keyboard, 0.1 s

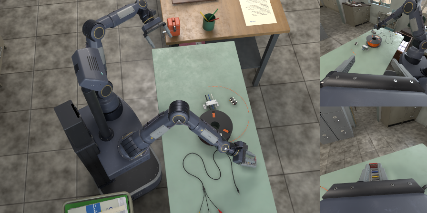R 442 1809 613, 80 59 -14, -17 0 -99, 23. L -34 1568 1217, 53 47 -71, -79 -5 -62, 110. Base. Camera 2687, -2 89 46, 100 3 0

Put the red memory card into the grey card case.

R> d1 f1 x3
